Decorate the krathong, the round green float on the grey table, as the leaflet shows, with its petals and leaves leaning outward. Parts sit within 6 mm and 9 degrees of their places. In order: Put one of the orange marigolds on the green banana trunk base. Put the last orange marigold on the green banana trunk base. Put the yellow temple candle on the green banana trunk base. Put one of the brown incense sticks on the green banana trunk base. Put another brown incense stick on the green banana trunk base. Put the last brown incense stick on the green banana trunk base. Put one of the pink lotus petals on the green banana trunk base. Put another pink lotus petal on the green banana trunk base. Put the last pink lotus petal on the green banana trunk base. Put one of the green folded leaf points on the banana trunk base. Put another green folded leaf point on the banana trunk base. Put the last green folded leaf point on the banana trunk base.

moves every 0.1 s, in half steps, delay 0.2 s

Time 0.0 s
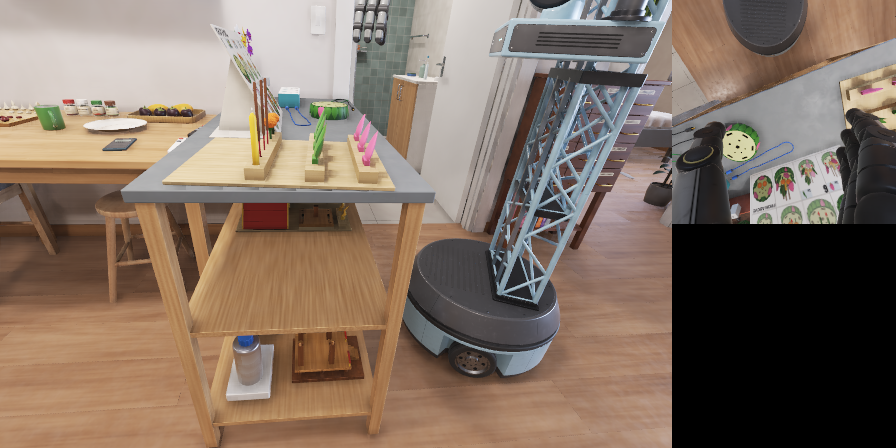C529 R530489512500600500467500406152t500408676i530590678m500590678r470590678e606336532

hold
Ri500503499r500503499
Ri500513494r500513494
Ri500520490r500520490
Ri500528482r500528482
Ri500522485r500522485
Ri500515489r500515489
Ri500507494r500507494
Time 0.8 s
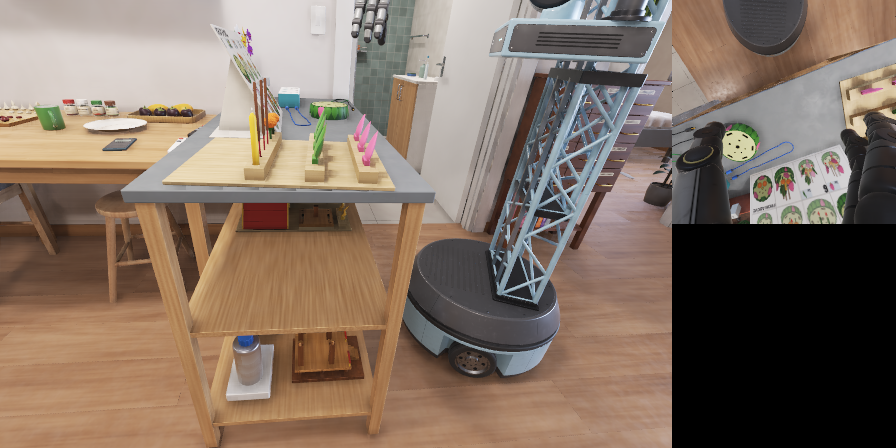C529 R530489512500600500467500406152t500407676i530613666m500590678r470613666e606336532

hold
Ri500501499r500501499
R498500499t500504500m500497500
R497500498t500507500m500493500
R491502492t500510500m500490500
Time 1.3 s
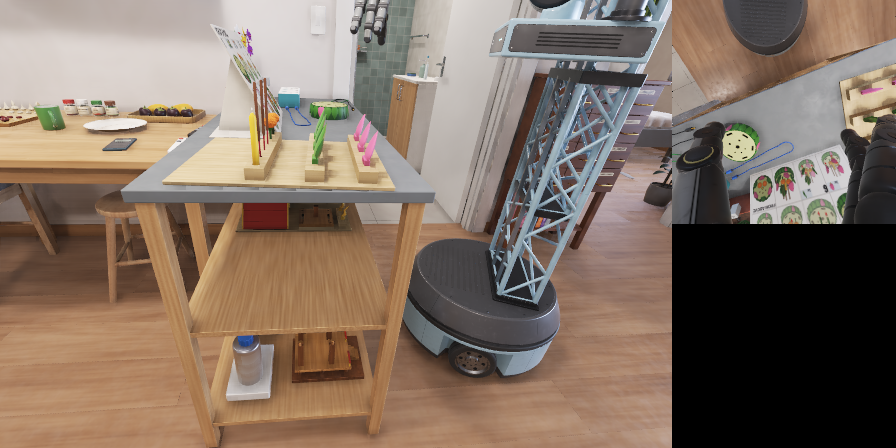C529 R530489513500600500467500406152t500407676i530621661m500590678r470621661e606336532

R487504487t500511500m500490500
R481508482t500510499m500490499
R476510479500502500500t500508499m500489499
R468512472500504500500t500506499m500489499
R463514465500506500500t500506500m500490500
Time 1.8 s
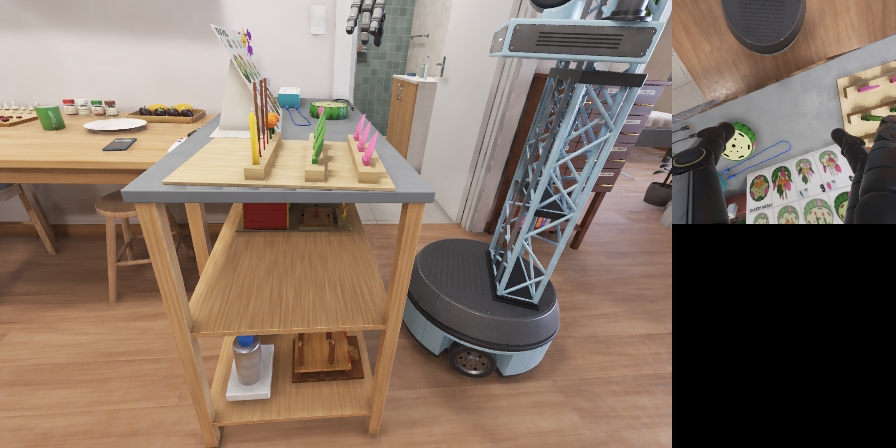C529 R526490510500600500466501406130t500422676i530623659m500575678r470623659e603337532

R459518460500510500500t500507500m500490500
R455520460499514502500t500508500m500489500
R453520459499516502500t500508500m500488500
R452520456499516502500t500509500m500488500
R452520456499516502500t500509500m500488500
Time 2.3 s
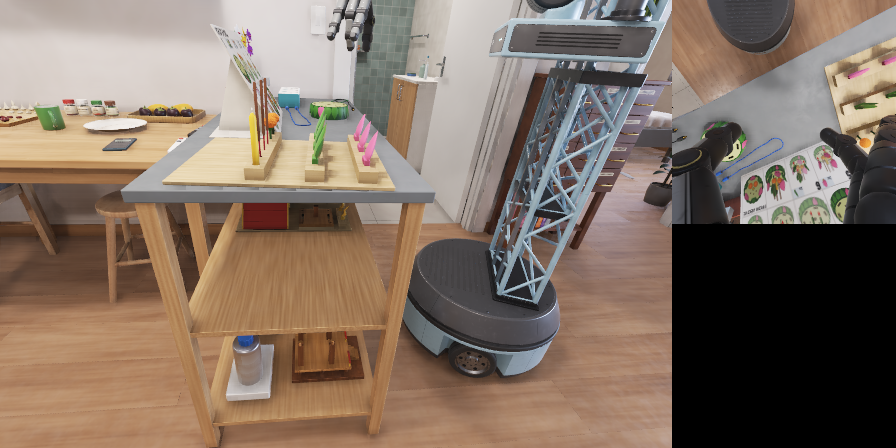C529 R516494501500600500458500409104t500431676i530623659m500559678r470623659e591342531

R452522456499518502500t500509500m500488500
R452522456499518502500t500509500m500488500
R451520455499516502500t500509500m500488500
R452520456499516502500t500509500m500488500
R452522456499516502500t500509500m500495500
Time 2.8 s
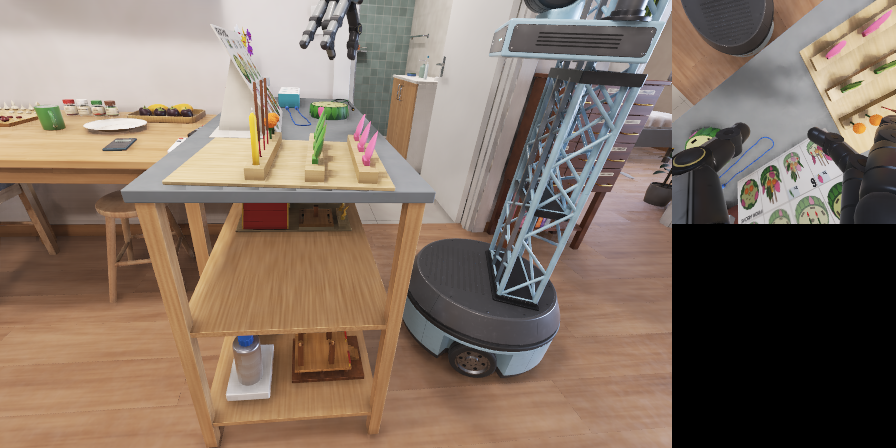C529 R503500489500600500445500417075t500443676i530623659m500541678r470623659e578349526

R453524459499516502500t500510500m500496500
R452524456499516502500t500512500m500497500
R452522456501516503500t500512500
R452522456501516503500t500512500
R452524456499516502500t500502499m500496499
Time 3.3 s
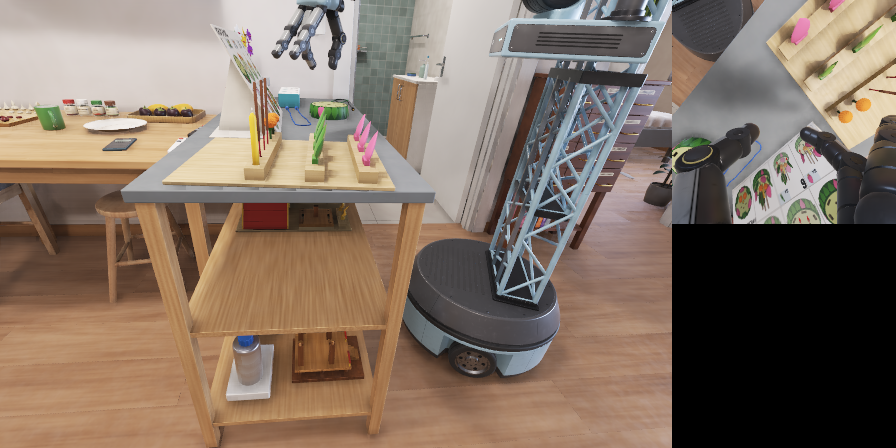C529 R490506479500600499433499426052t500456676i530623659m500532678r470623659e567358519

R453524459499516502500t500509498i500499501m500484496r500499501
R453524459499516502500t500502500i500502498m500500501r500502498
R454524457499516502500t500502500m500500501
R454526457499516502500t500502501m500508502
R455524460501516503500i500503497r500503497
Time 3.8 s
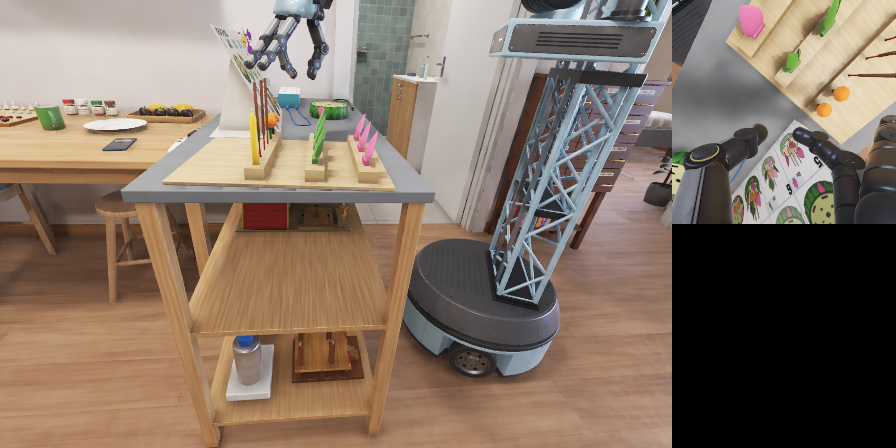C529 R479511469499600499424499435033t500466675i530622659m500522676r470622659e557367511

R460524463501514503500
R466522468499510502500
R472520474499508502500i500504496r500504496
R476516479
R481514482
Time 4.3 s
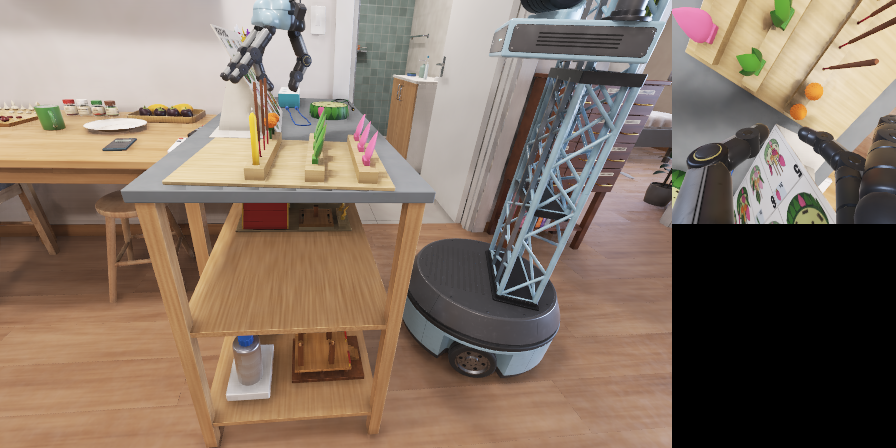C529 R468517459499600499416499446039t500468676i530622659m500530678r470622659e549378502

R485514487499502502500
R489514491
R491512492e489516498
R494510494e493512500
R498508499e494508501
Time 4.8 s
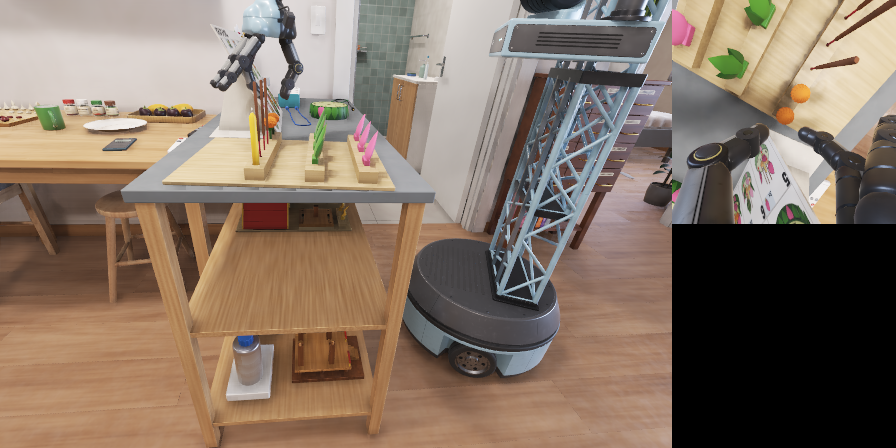C529 R463522455498600499415498448039t500468676i530622659m500530678r470622659e545383499

R500506500
R500504500
R502504501
R502502501
hold
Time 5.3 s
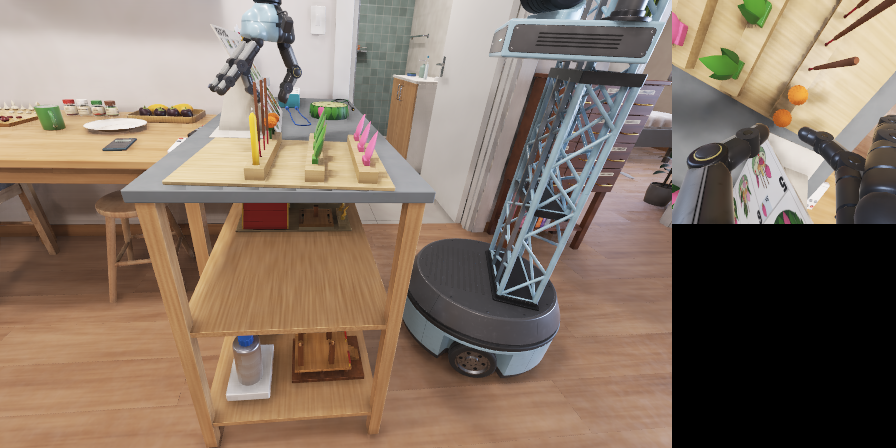C529 R462523454498600498415497448039t500468676i530622659m500530678r470622659e544385499

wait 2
R500510500
R501522498503500499500
R501536498
R501540498
R500540500
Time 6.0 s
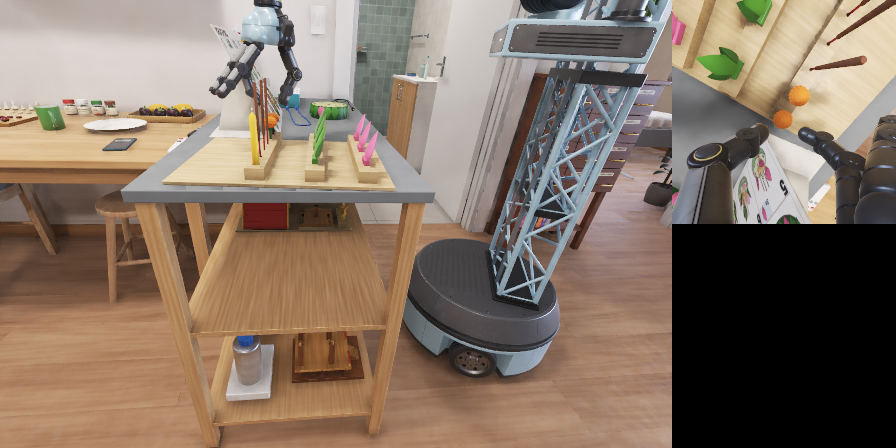C529 R462526454498600499415498448039t500468676i530622659m500530678r470622659e543386498

R500536500t500502500i500503498m500499500r500503498
R500526500t500505500m500495500
R500514500t500505500
Rt500505500m500495500
Rt500505500m500495500
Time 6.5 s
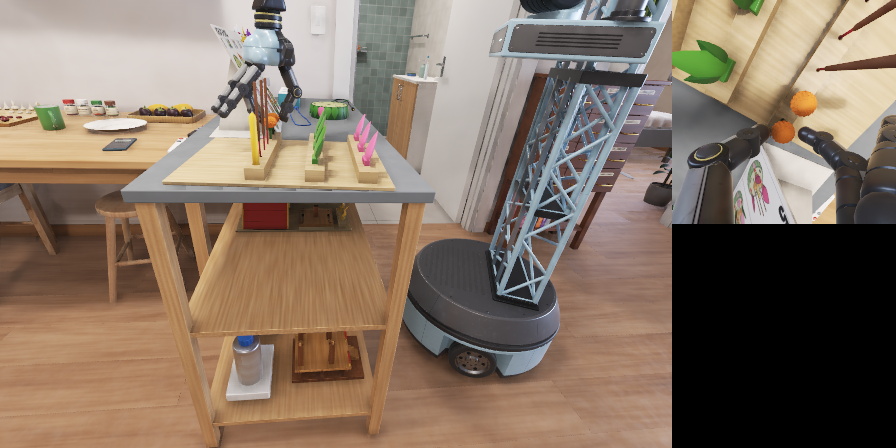C529 R462535454499600500415499448036t500469676i530623658m500529678r470623658e540392497

Rt500505500m500495500
Rt500501500m500499500
R500498500t500505498i500498502m500492497r500498502
R500488500t500510496i500493506m500484494r500493506
R500476500t500513495m500479492
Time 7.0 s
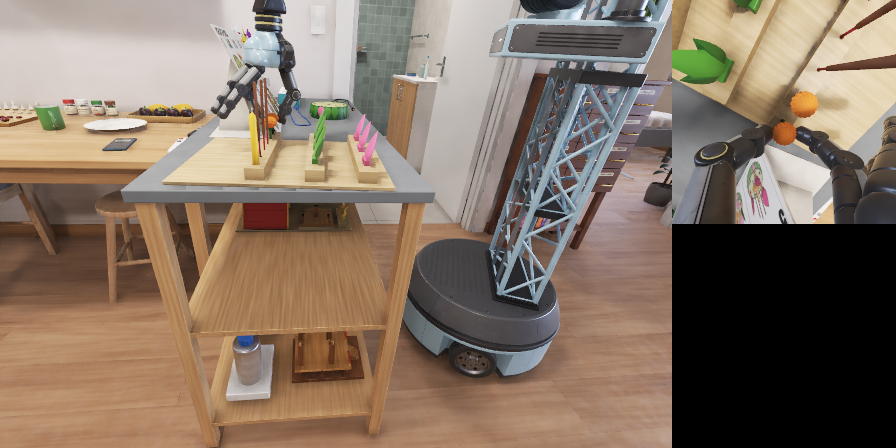C529 R462536454498600500415498448026t500474676i530625657m500524679r470625657e540392496

R502460501i500492506r500492506
R502446504t500513496i500492506r500492506
R509428511i500492506r500492506
R524416526i500492505r500492505
R548420551i500492505r500492505
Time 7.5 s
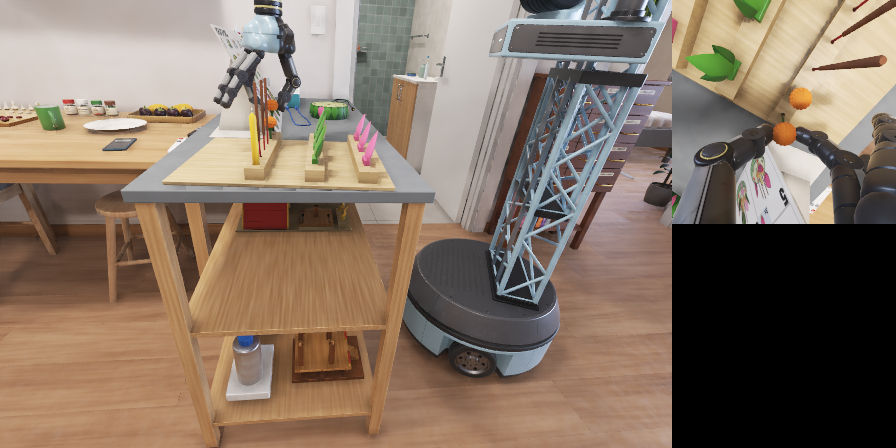C529 R462527454498600500415498448023t500476675i530614665m500522677r470614665e543388497

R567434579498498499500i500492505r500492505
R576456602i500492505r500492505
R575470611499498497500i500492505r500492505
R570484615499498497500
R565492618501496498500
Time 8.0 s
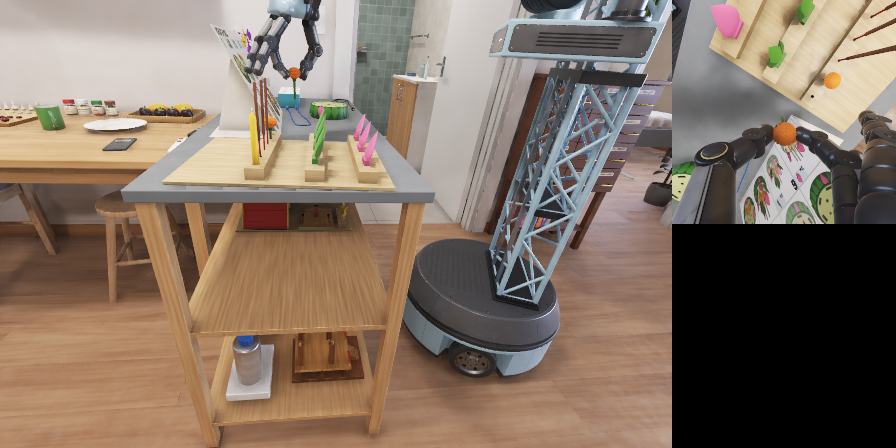C529 R477511471497600499415497447023t500476675i530602673m500522677r470602673e556368508

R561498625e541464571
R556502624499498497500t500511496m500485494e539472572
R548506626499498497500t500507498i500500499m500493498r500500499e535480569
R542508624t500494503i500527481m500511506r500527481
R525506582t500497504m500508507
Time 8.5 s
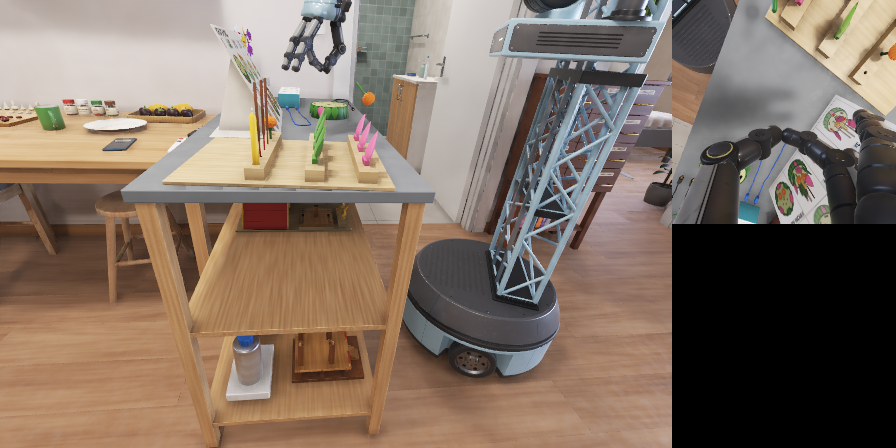C529 R492509498498600499416497445000t500486672i530598676m500506672r470598676e569357525

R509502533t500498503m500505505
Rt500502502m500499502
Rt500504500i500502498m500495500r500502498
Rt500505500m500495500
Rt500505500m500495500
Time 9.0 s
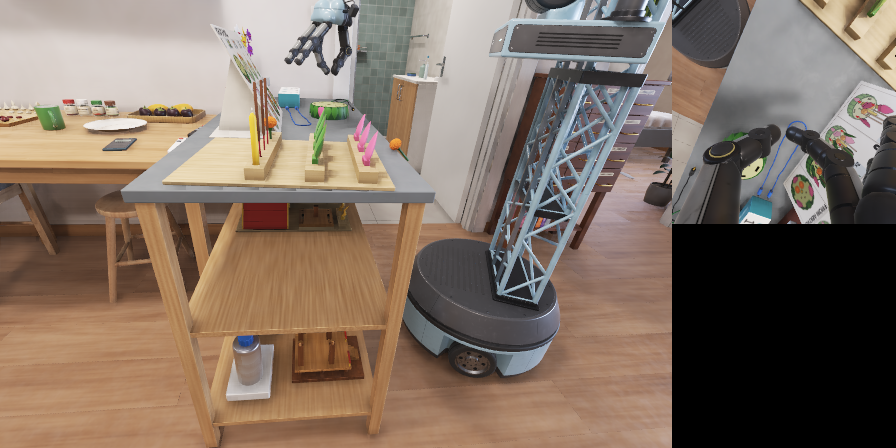C529 R498510515498600499417498445005t500484676i530624657m500512678r470624657e573355534

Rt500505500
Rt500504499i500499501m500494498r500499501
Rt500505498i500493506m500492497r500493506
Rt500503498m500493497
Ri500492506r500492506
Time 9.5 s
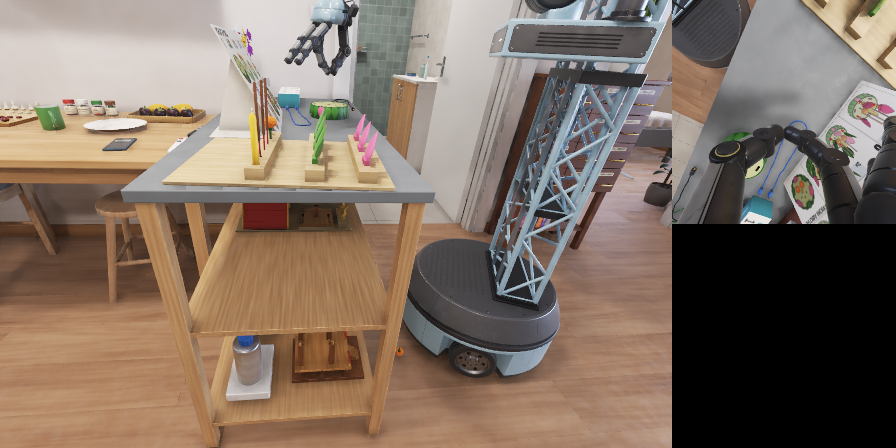C529 R498510515499600499417498445000t500489676i530624657m500508679r470624657e573355534

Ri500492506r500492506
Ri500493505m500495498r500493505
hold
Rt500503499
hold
